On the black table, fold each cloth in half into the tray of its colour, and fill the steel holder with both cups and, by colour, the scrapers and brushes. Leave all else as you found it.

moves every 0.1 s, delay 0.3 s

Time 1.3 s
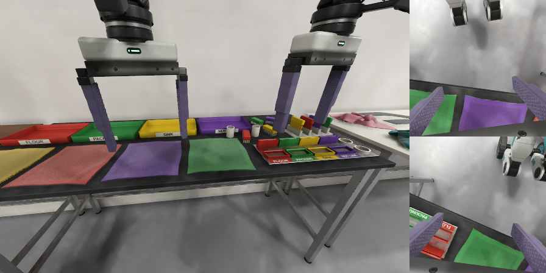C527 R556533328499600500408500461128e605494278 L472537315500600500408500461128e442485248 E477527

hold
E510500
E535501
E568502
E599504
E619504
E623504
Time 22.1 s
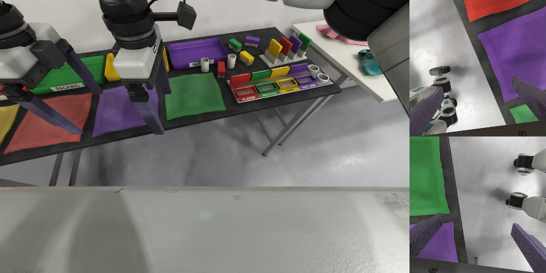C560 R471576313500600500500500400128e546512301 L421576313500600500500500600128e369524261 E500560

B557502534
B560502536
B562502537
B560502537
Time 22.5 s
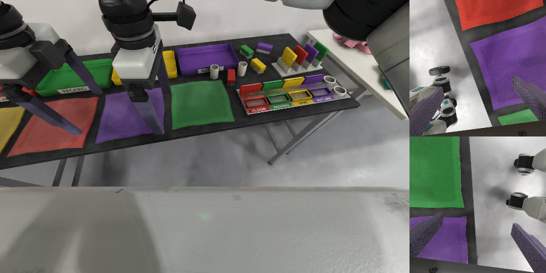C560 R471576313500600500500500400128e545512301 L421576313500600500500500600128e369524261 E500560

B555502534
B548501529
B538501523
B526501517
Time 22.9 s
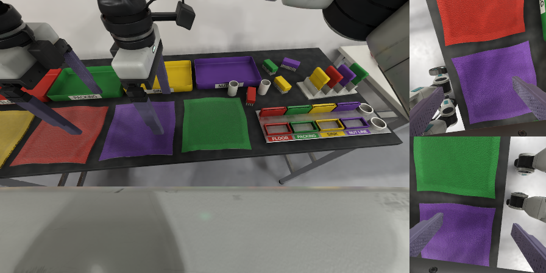C560 R471576313500600500500500400128e545511301 L421576313500600500500500600128e369524260 E500560

L501500499 B513500509
R501499498
hold
hold
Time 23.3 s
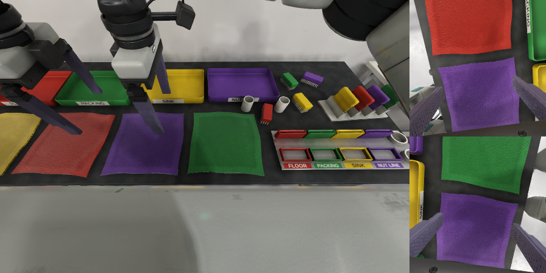C560 R471576312500600500500500400128e545511300 L421576313500600499500501600128e369524260 E500560

hold
hold
R500500500
hold
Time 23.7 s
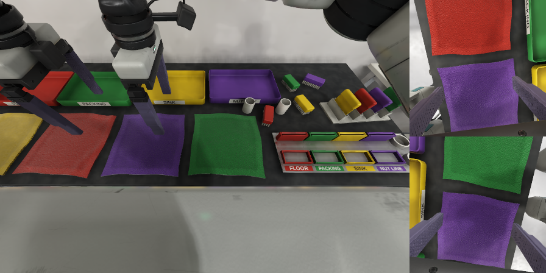C560 R471576313500600500500500400128e546512301 L421576313500600500500500600128e369524261 E500560

hold
R500505500500500500460 L500505500500500500460
R500512499500500500460 L501512499500500500460
R500520499500500500460 L501520499500500500460
R500526499 L502526499
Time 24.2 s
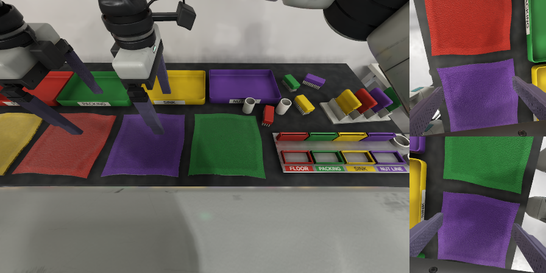C560 R471576313500600500500500400128e546512301 L421576313500600500500500600128e369524261 E500560

R500533499500500500460 L502532499500501500460
R500537498500501500462 L502537499500501500460
R500538498e499517503 L503538499500500500465
R500537498e499515502 L503537498
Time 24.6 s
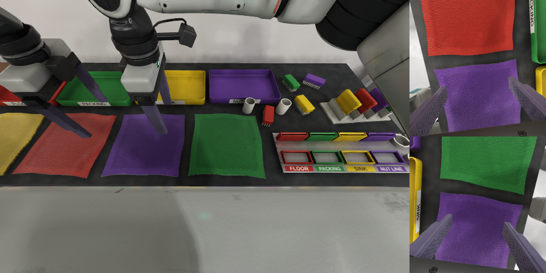C560 R471584312500600500500500400088e546516302 L422584312500600500500500600103e369526260 E500560

R500533498e499513501 L502532499
R500528498e499514501 L502528499501501500500
R500522499 L502523499
R500518499 L502518499
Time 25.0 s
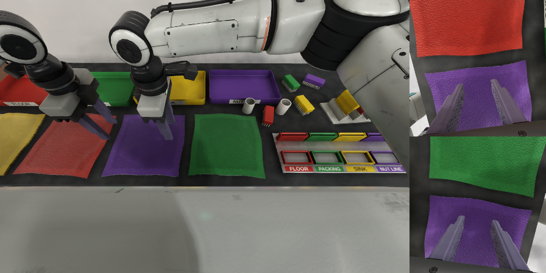C560 R471601312500600500499500400050e546524303 L423601312500600499501501600050e369531261 E500560

R500514499 L501513499
R500509500 L500509500
R500504500
L500501500
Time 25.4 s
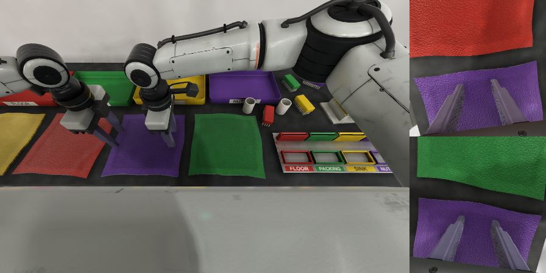C560 R471611311500600500499500400050e545529304 L424611311500600500501500600050e369534261 E500560

hold
hold
R500502500 L500502500
R500504500 L500504500
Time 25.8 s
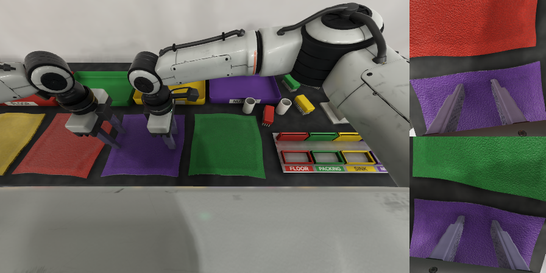C560 R471613311500600500499500400050e545530304 L424613311500600500501500600050e369535261 E500560

R500505500 L500504500
R500504500 L500504500
R500503500
L500501500
R500500500
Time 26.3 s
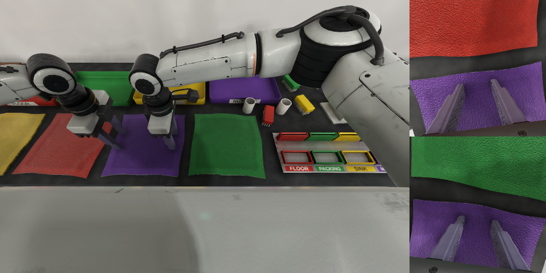C560 R471615311500600500499500400050e545531304 L424614311500600500501500600050e369535261 E500560

hold
hold
R500501500 L500501500
R500503500 L500503500
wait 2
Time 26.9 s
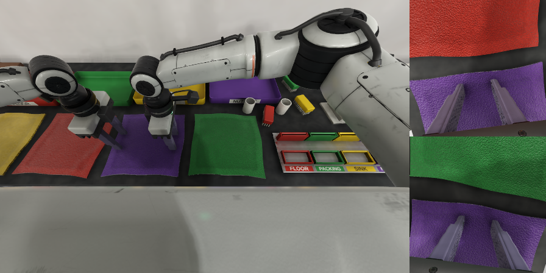C560 R471615311500600500499500400050e545532304 L424615311500600500501500600050e369536261 E500560

hold
R500502500 L500501500
R500503500 L500502500
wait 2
R500503500500500500490 L500501500500500499490
R500502500500500500490 L500501500500500499490
R500502500500500500490 L500501500500500500490
hold
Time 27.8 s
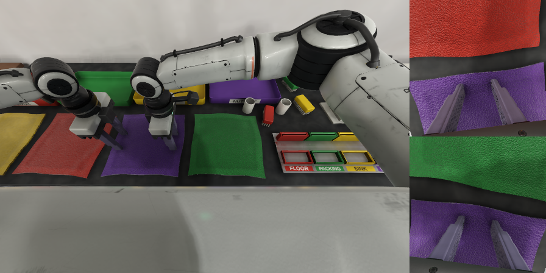C560 R471616311500600500499500400050e544532304 L424616311499600500501500600050e369536262 E500560

R500503500500500500490
R500503500500500500490 L500501500500500500490
R500502500499500500490 L500501500500500500490
L500501500499500500490
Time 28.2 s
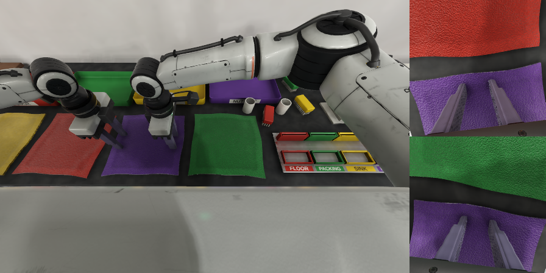C560 R471616311500600500499500400041e544532304 L424616311500600500501500600041e369536261 E500560

R500503500500500500490 L500501500499500500490
R501503500500500500490 L500501500500500500490
R501502500500500500490 L499501500500500500490
R501502500500500500490 L499501500500500500490
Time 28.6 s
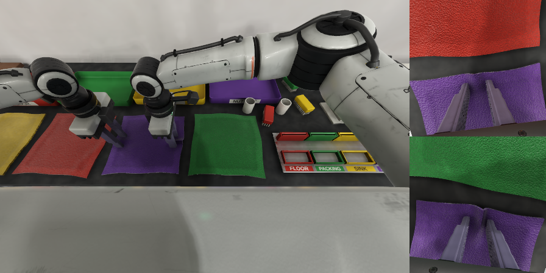C560 R471616311500600500499500400031e544532304 L424616311500600500501500600024e369536262 E500560

L499501501500500500493
R500503500500500499490 L500501500500500500494
R500503500499500499490 L500501500
R500502499499500500493
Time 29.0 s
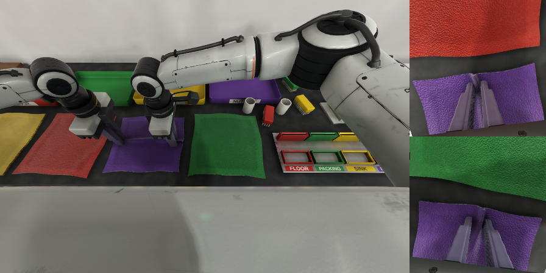C560 R471616311499600500499500400022e545532304 L424616311500600500502500600007e369536261 E500560

R500502499500500500493
L500501500500500500490
hold
hold
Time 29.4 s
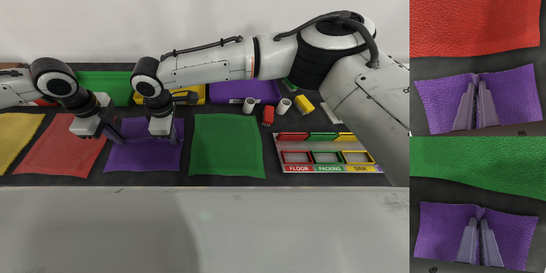C560 R471616311500600500499500400006e544532304 L424616311500600500502500600006e369536261 E500560

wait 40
R501499500 L500497500
R501494500 L500493500e499495499
R500487500 L500487501e499491500
R500481500500500500490 L500481501e499493499
R500476500 L500475500e499495497
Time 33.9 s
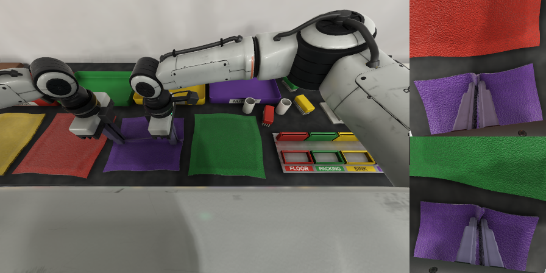C560 R471615311500600500499500400006e544532304 L424616311500600500502500600005e369536261 E500560

R500470500 L499470500e499493497
R500467500 L499467500e500490499
R500465500 L500466500
R500465500e501480497 L500465500
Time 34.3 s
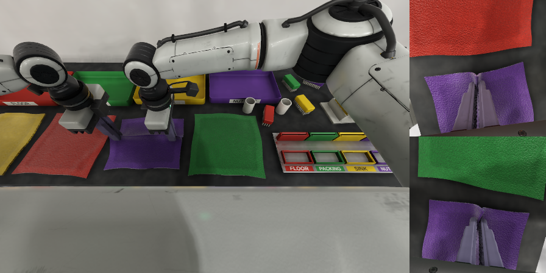C560 R471608311500600500499500400006e545528304 L424608311500600500502500600005e369533260 E500560

R501465501e500481497 L501465500
R503467503e503483497 L503467502
R505470505e504485497 L505471505
R508474508 L508474508500500500500
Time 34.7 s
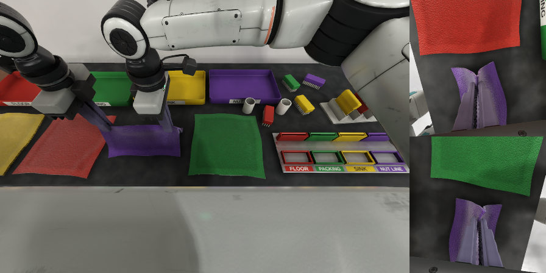C560 R471593311500600500499500400005e546520303 L424593311500600501502499600005e369529260 E500560

R511477511502500500500 L511477511502500500500
R515482515504500500500 L515481516504500500500
R518485518506500500500 L518485519505500500500
R522489522506500499500 L521488522507500500500
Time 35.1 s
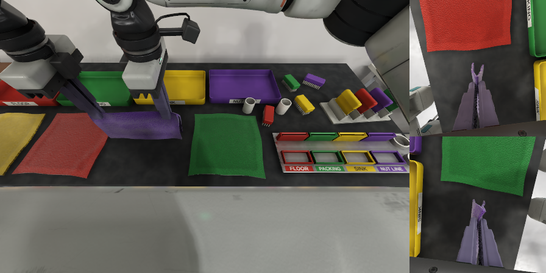C560 R473579313500600500499500400005e548513302 L426579313500600500502500600005e371525264 E500560

R524491524506500499500 L524491524507500500500
R525492525506500500500 L525493526507500500500e516490519
R526493526507501500500 L525493526507500500500
R526493526507501499500e522494497 L525493526507500500500
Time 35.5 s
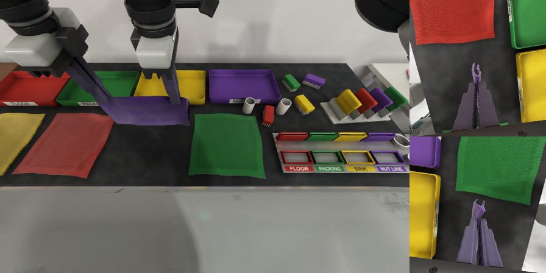C560 R481572321500600508499508400005e555509301 L434572321500600508502492600005e376521271 E500560

R526494525507500499500e521494496 L526494525507500499500
R526494526507500500500e522496496 L526495525507500499500
R527496525506500500500 L526495525507500500500
R527496524506500500500 L527496525506500500500
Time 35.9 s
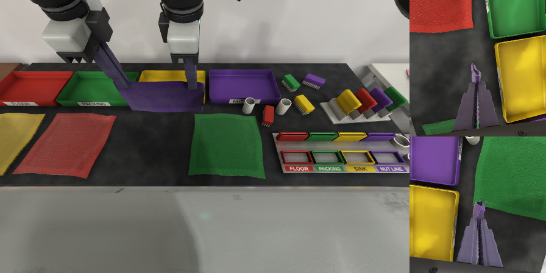C560 R492569332500598517498517402005e565507301 L445569332500599517502483599005e384517280 E500560

R527498524505500499500 L527498524506500500500
R528499524505500499500 L527499523506500500500
R529500523505500500500 L528500523505500500500
R529501522505500500500 L528500523505500500500
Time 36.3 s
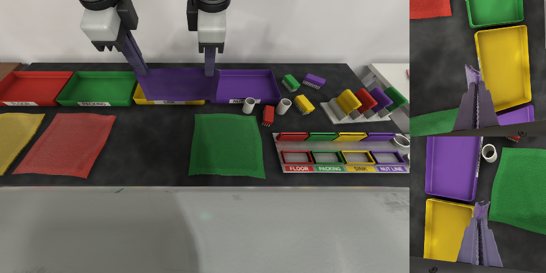C560 R504567343500596527499527404005e574507299 L457567343500597526501474597005e393515288 E500560

R529501523505500500500 L528501523505500500500e525497512
R529501523505500500500 L528501523506500499500e525497511
R529501523505500500500 L528501523506500499500e525499510
R529501522505501499500 L528501522505500500500
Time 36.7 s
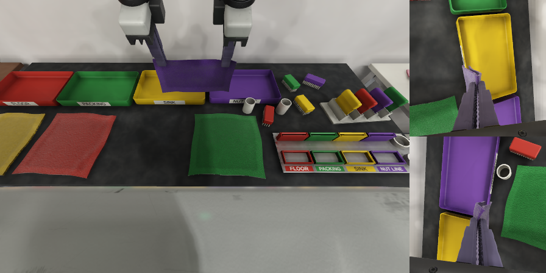C560 R516567353500594533499533406004e583509297 L469566354500595532501468595005e404515295 E500560

R529501523505501499500e514502494 L528501523505500500500
R529501523505500500500e515502493 L528501523506500500500
R528500523506500500500 L528501523506500500500
R529501522505500500500 L528501523505500500500
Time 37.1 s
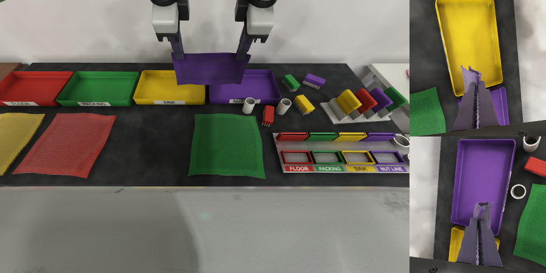C560 R529567363500592539499539408004e591511295 L481567364500592539501461592005e417514300 E500560

R529501522505500500500 L528501523505500500500
R529501522505500500500 L528501523506500500500
R529501523505500499500 L528501523506500500500
R529501523505500499500 L528500523506500500500
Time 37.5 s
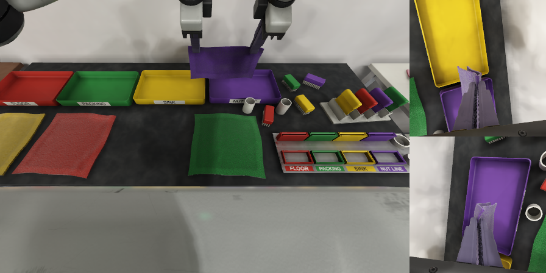C560 R542567373501589546499546411004e597513292 L494567374500589545501455589005e431515303 E500560

R529501522505501500500 L528501523506500500500
R527501521505500500500 L526502522505500500500
R524503519505500500500e506503497 L523503520505500500500
R517507515504500500500 L517507516
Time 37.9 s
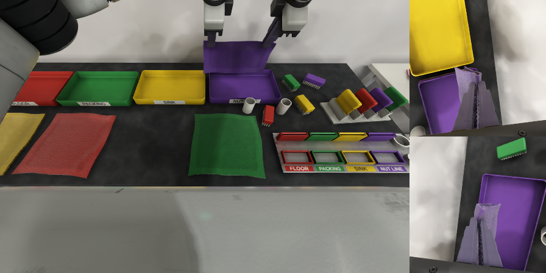C560 R554568383501586551499551414004e602516291 L507568383500586551501449586005e447518303 E500560

R511511510 L511511511503500500500
R506516506 L505515507
R503517504501501499500 L502516505
R501515502 L500516503
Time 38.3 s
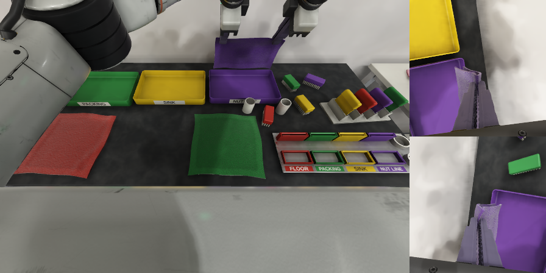C560 R564570391500582557499557418004e604519289 L517570391500583556501444583005e464521300 E500560

R500512501 L499512502
R500509500 L499509501
R500506500 L500506501
L500503501
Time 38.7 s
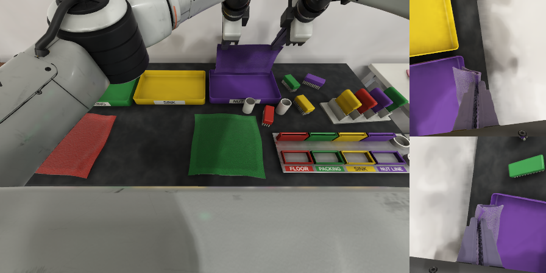C560 R566577393501582557499557418004e604522290 L518577394500582557501443582005e468526299 E500560

hold
hold
hold
hold
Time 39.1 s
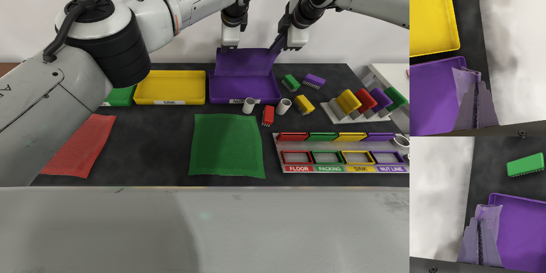C560 R566580393501582557499557418004e604523290 L518580394500582557501443582005e468527299 E500560

hold
R500500501
hold
hold
